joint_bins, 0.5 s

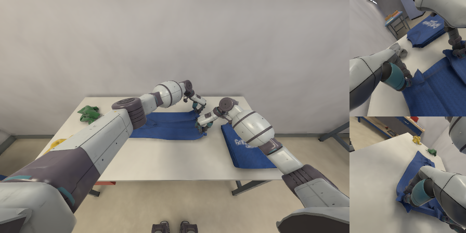R joints 36 39 -33 95 80 -80 -62, 589 -191 866, -1 1 -100, -1 100 1, 0, tips 20 47 153, 31 63 155, 6 62 153. L joints 74 1 -80 41 103 -56 -64, 778 -191 865, 0 -4 -100, -1 100 -4, 0, tips 21 -44 154, 29 -64 155, 5 -63 154. Torso joints 563. Base. Head 0 48. Camera 114 0 1541, 67 0 -74, 0 -100 0

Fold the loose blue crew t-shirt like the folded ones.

132 125 126 136 125 125 140 0 128 128 128 128 128 128 128 128 128 130 142 129 148 128 127 136 0 128 128 128 128 128 127 128 129 127 129 128 128 128 128 128
